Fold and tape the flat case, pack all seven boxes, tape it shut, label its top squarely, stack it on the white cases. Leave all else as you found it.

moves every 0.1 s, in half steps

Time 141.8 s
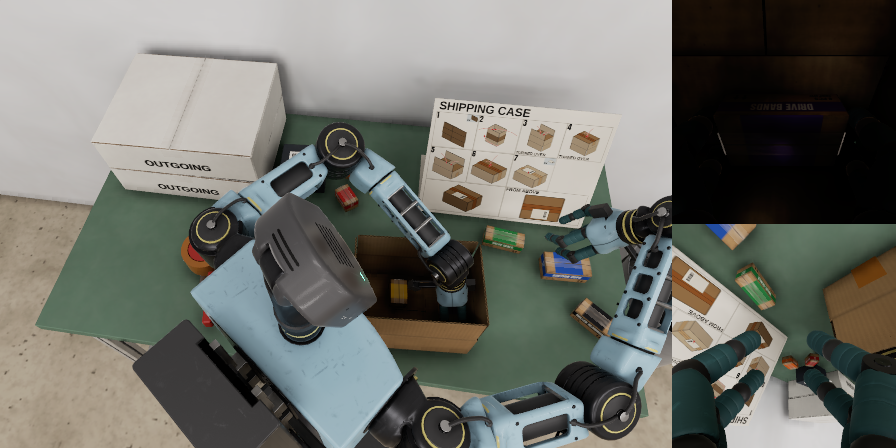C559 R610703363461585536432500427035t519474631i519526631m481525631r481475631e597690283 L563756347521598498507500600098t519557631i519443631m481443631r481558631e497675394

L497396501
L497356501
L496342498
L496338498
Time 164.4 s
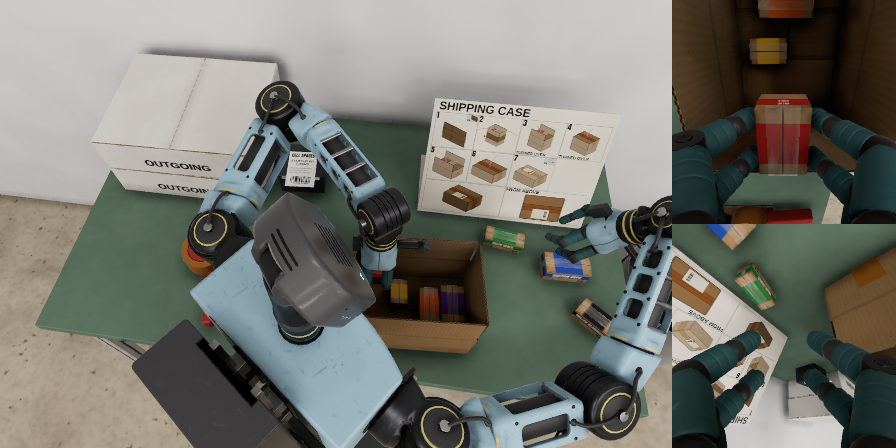C559 R610703363461585536431500427035t519474631i519526631m481525631r481475631e597689283 L517717349500600500493500400033t519524630i519475630m481475631r481524630e471665411

L495642497e508560506
L495642497
L494638499501502498500
L494628499
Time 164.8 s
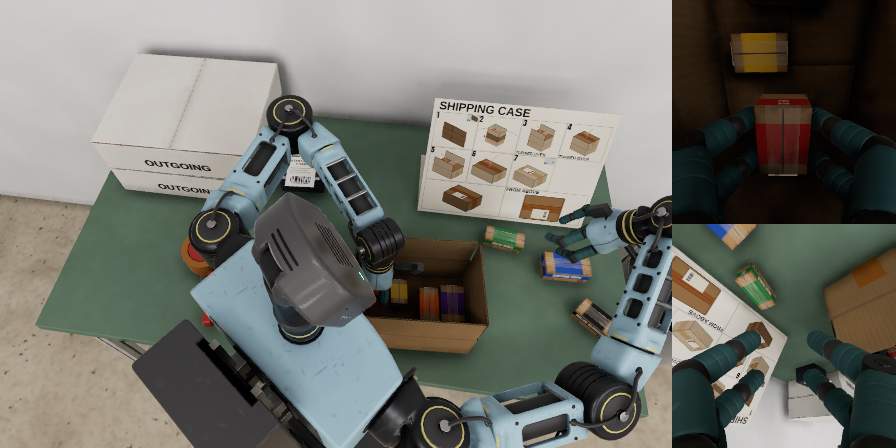C559 R609703363461585536432500427035t519474631i519526631m481525631r481475631e597689283 L516740349499600500493500400033t519524630i519475630m481475631r481524630e473675412

L494602499
L496576498
L496554498
L496542498
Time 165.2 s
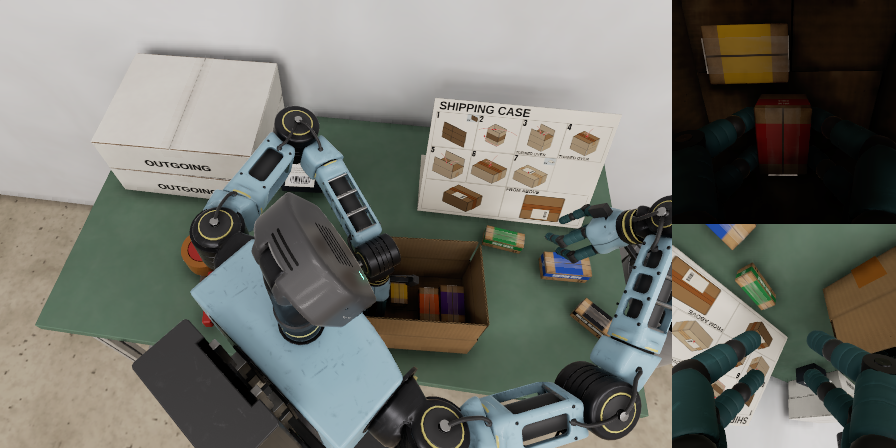C559 R610703363461585536432500427035t519474631i519526631m481525631r481475631e597689283 L516753349500600500492500400033t519524630i519475630m481475631r481524630e474682411

L497528501
Lt500480493i500532487m500532487r500470487
Lt500493498i500511497m500511497r500489497
L498500499t500501500i500499500m500499500r500501500
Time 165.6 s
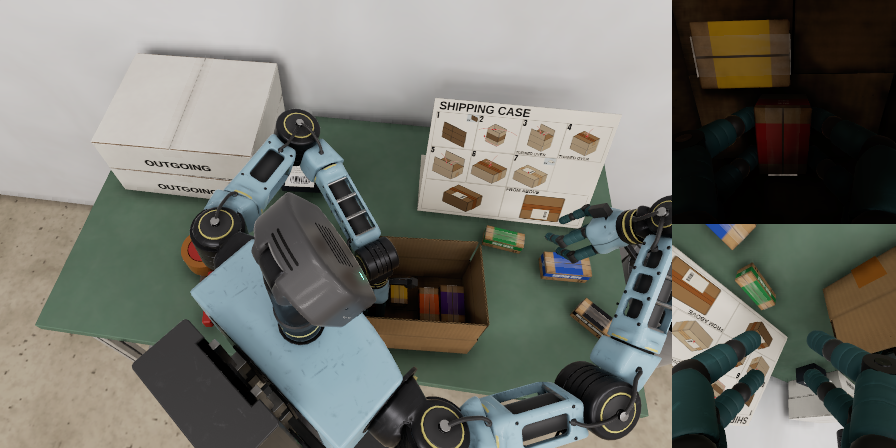C559 R610703363461585536432500427035t519474631i519526631m481525631r481475631e597689283 L516755349500600500492500400035t519524630i519474631m481474631r481525630e474684411

Lt500503500i500497500m500497500r500503500
Lt500505500i500496500m500496500r500505500
hold
hold
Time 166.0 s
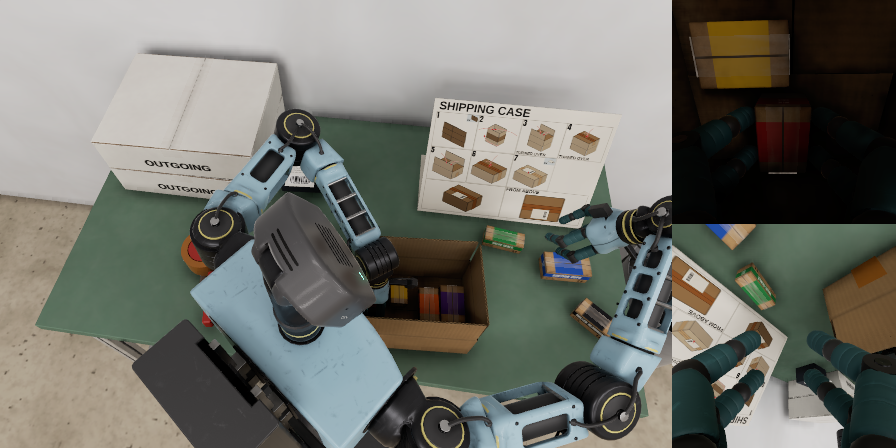C559 R609703363461585536432500427035t519474631i519526631m481525631r481475631e597689283 L516755349500600500492500400043t519529630i519470631m481470631r481529630e474684411

Lt500502500m500498500r500502500
Li500499500r500502500
Lt500502501r500502501
hold
Li500499501
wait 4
L497500501
hold
hold
hold
R493514514506476485500t500488500i500511500m500512500r500488500 L498448499
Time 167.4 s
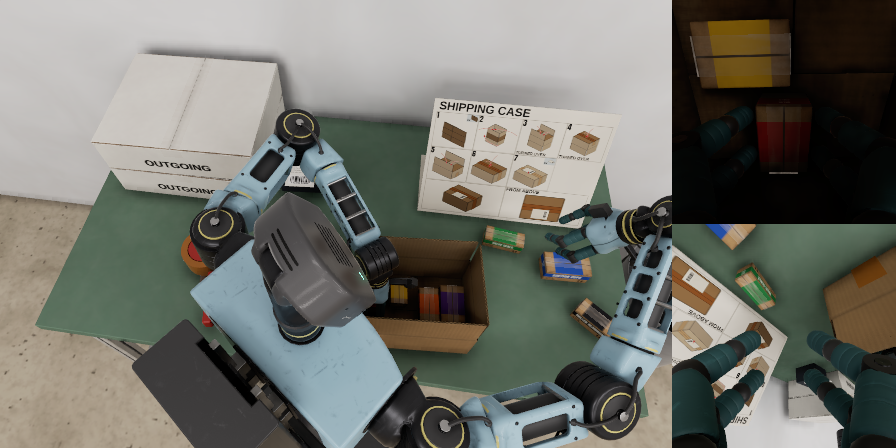C559 R609703363461585536432500427035t519474631i519526631m481525631r481475631e597689283 L516755349500600500492500400047t519532631i519468631m481469631r481532631e474684411

R488530527510452469500t500477500i500523500m500524500r500476500 L498396499
R484542539513432459500t500467500i500534500m500534500r500466500 L497356501
R482544543512424456500t500470500i500532500m500531500r500468500 L496342500
R482546543512420456500t500481499m500521499r500479499 L496338500
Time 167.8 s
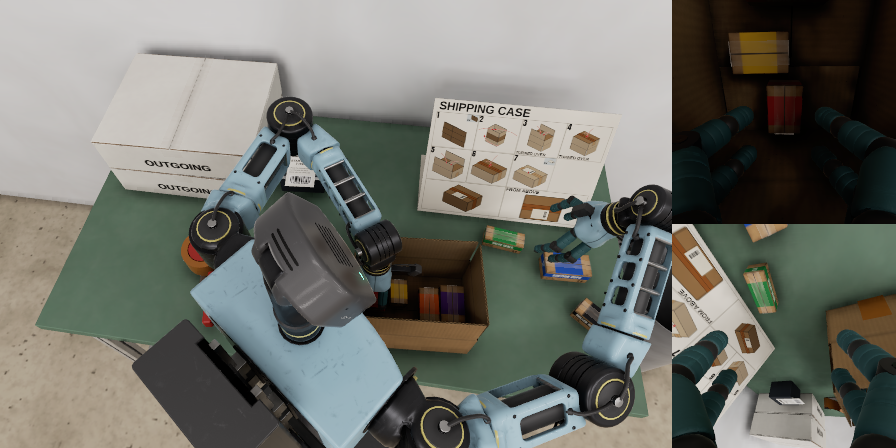C559 R608709368467590530459515410096t519443632i519555632m481555633r481445632e595689288 L516736350501600500492500400047t519532631i519468631m481469631r481532631e472675412

R482546543509420457500 L496338498500498500500e489420492
R482546543508418459500 L496342498501488498500
R482546543507416461500 L495348497502474496500
R482548543503416463500 L492364503503452490500
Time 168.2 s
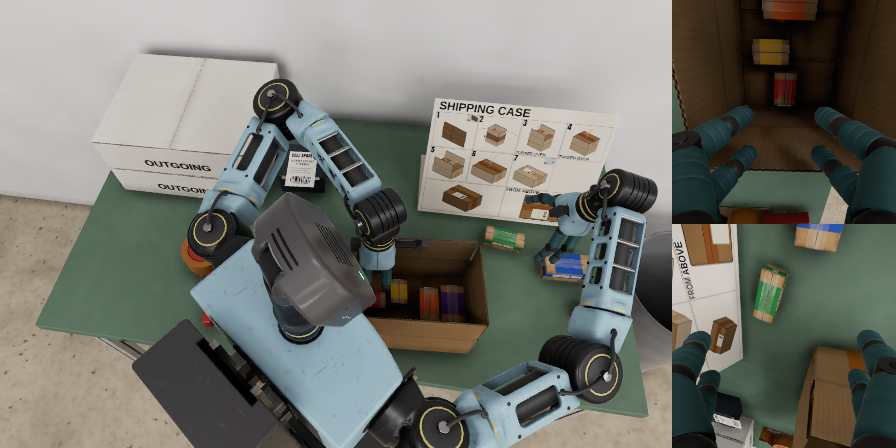C559 R606717375476595521508523403112t519435631i519566631m481565631r481435631e592688295 L516711350502600501498501400047t519532631i519468631m481469631r481532631e470662411

R482548543503416465500 L489380512503432486500
R482546543499414468500 L484398530503418481500
R482548543498414470500 L480412551500412479500
R483546545495412470500 L474432570499410477500e401474511
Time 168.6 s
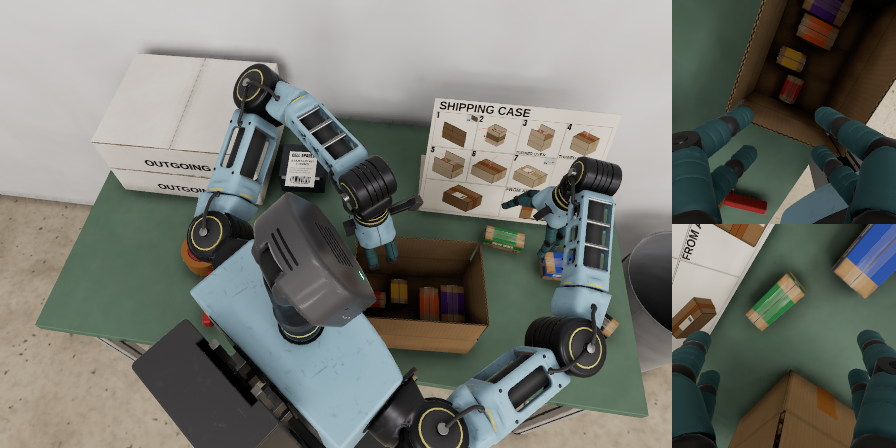C559 R603725382486598512556518419112t519435631i519566631m481565631r481435631e588687304 L514693354511599505538500408047t519532631i519468631m481469631r481532631e462653410

R483546545494412472500 L469450585497410476500
R484548543491412475500 L467466593495412475500
R484544539489416478500 L465476597492412473500
R488532527492438485500 L464482599489412474500
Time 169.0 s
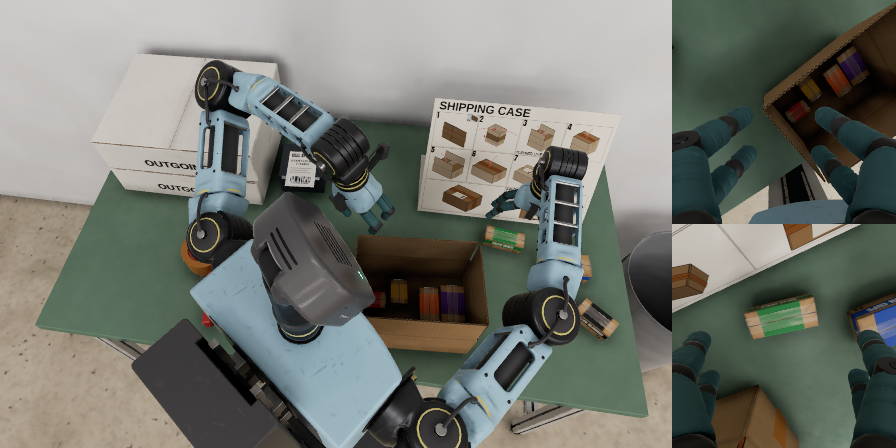C559 R601733389496600502589505455112t519435631i519566631m481565631r481435631e579685315 L510686369521597509577489438047t519532631i519468631m481469631r481532631e443653412

R492518516496464491500 L464484599487414473500
L464484599485414472500
L467484598485414469500
L466484599483414468500
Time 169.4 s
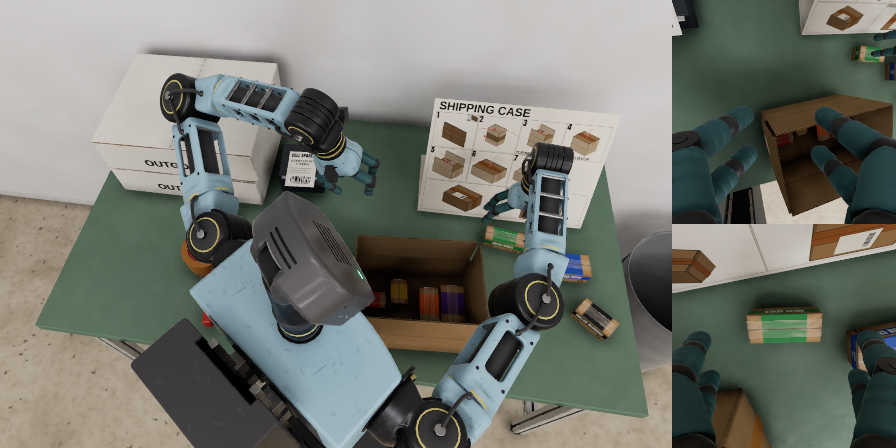C559 R600736392500600500595500469112t519435631i519566631m481565631r481435631e575684319 L505683385532594513594471482047t519532631i519468631m481469631r481532631e425660412

L466486599478416468500
L466486599477418467500
L466484599475418466500
L466484599473420465500
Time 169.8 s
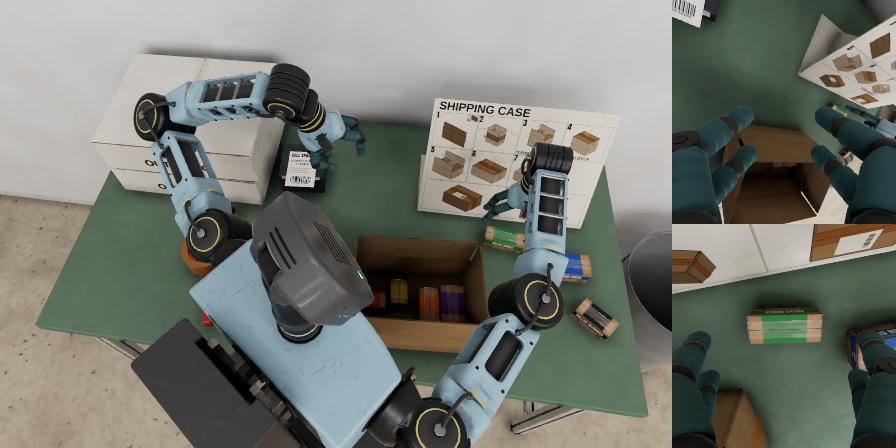C559 R600736392500600500595500469112t519435631i519566631m481565631r481435631e575684319 L499681402541589518584455530047t519532631i519468631m481469631r481532631e411668408

L468484594473424465500
L477490569480446474500
L487494538
hold
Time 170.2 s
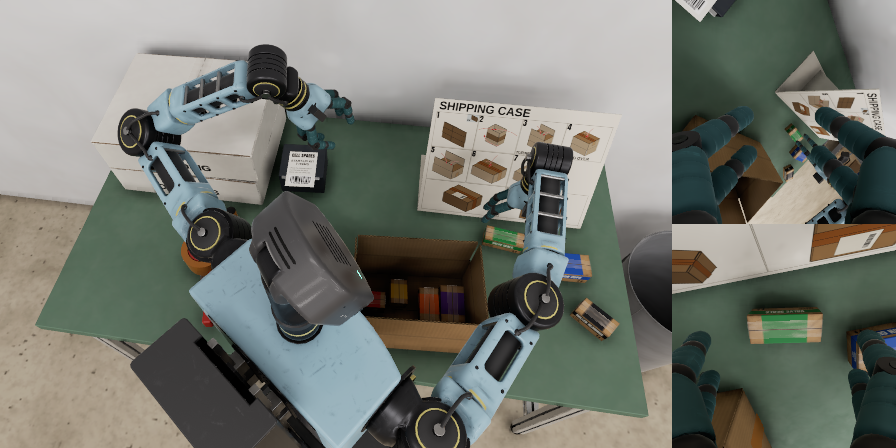C559 R600735392500600500595500469112t519435631i519566631m481565631r481435631e575684319 L495679415548585521561450561047t519532631i519468631m481469631r481532631e404672403

hold
L501498498500498500500
hold
hold
hold
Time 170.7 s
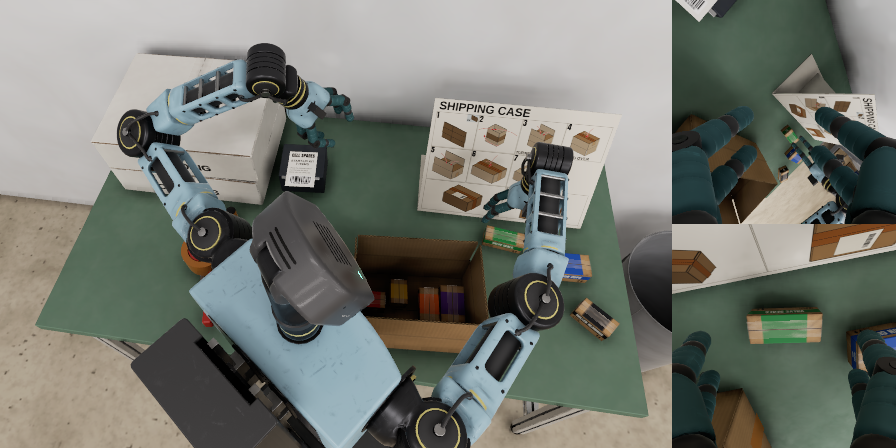C559 R600736392500600500595500469112t519435631i519566631m481565631r481435631e575684319 L495679415548585522560450562047t519532631i519468631m481469631r481532631e404672403

L500498496
hold
R501498494 L502498492
hold
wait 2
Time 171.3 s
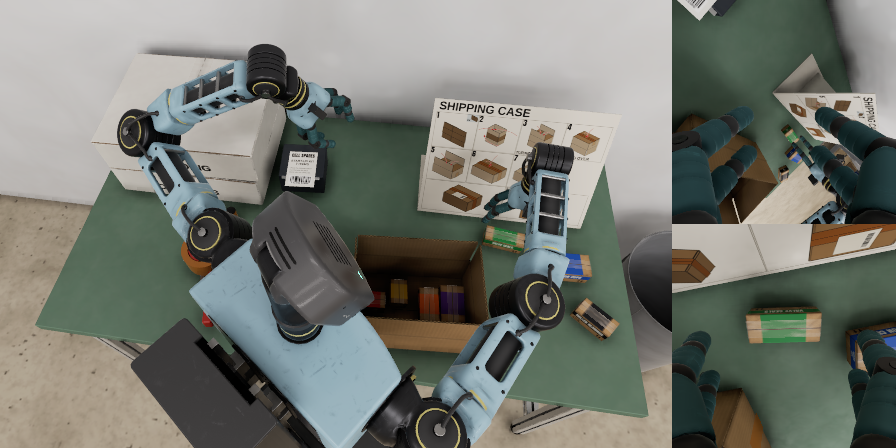C559 R601735391500600500595500469112t519435631i519566631m481565631r481435631e576685319 L495679415548585522560450562047t519532631i519468631m481469631r481532631e404672403

L500498496
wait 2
R499532497500498500500
R499562497501496498500
R499578497
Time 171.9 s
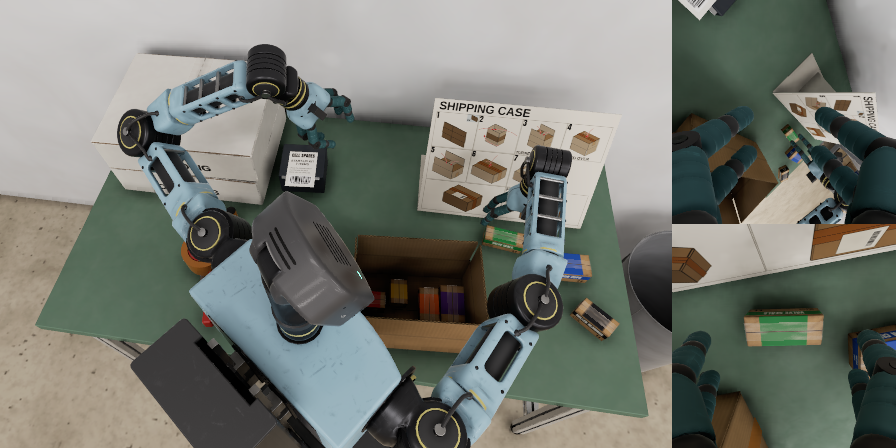C559 R601739391500600500595500470112t519435631i519566631m481565631r481435631e575686319 L495679414548585522560450562047t519532631i519468631m481469631r481532631e404672404

R499578497
R499568497500498500500
R499558497
R499548497
